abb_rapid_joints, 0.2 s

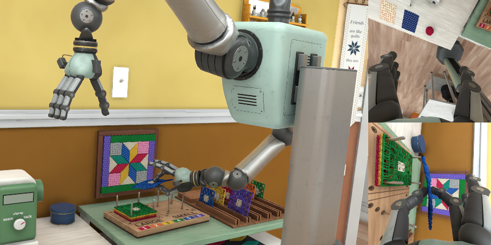R joints 24 36 -92 94 55 -22 40, 536 -85 159, 92 28 -26, 25 9 96, 1, tips 0 -12 144, 23 79 145, 0 7 146, -23 78 145. L joints 11 124 -7 130 -71 29 -141, 341 445 484, 0 0 -100, 0 -100 0, 126, tips 0 76 145, 23 -74 147, 0 -74 147, -23 -74 147. Torso joints 930. Base. Camera -561 1167 635, 61 -78 -14, -77 -63 8
T_ROB_R: MoveAbsJ [23.8,35.7,-91.9,94.2,55.1,-22.1,39.6], vmax, fine, tool0;
T_ROB_R: g_MoveTo 0.6;
T_ROB_R: Set_thumb [0.0,-11.6,144.0];
T_ROB_R: Set_index [23.0,79.2,144.9];
T_ROB_R: Set_middle [0.0,6.7,146.1];
T_ROB_R: Set_ring [-23.0,78.2,144.8];
T_ROB_L: MoveAbsJ [11.2,124.2,-7.2,129.5,-71.3,28.9,-141.3], vmax, fine, tool0;
T_ROB_L: g_MoveTo 126.1;
T_ROB_L: Set_thumb [0.0,75.7,144.9];
T_ROB_L: Set_index [23.0,-74.1,146.5];
T_ROB_L: Set_middle [0.0,-74.1,146.5];
T_ROB_L: Set_ring [-23.0,-74.1,146.5];
Set_torso [930.5];
Set_base [0.0,0.0,0.0];

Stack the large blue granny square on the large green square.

T_ROB_R: MoveAbsJ [21.8,23.6,-90.1,80.5,61.1,-18.3,40.0], vmax, fine, tool0;
T_ROB_R: g_MoveTo 0.0;
T_ROB_R: Set_thumb [0.0,-0.4,139.1];
T_ROB_R: Set_index [23.0,78.8,145.1];
T_ROB_R: Set_middle [0.0,-11.4,136.9];
T_ROB_R: Set_ring [-23.0,77.8,145.0];
Set_base [0.1,0.2,0.0];
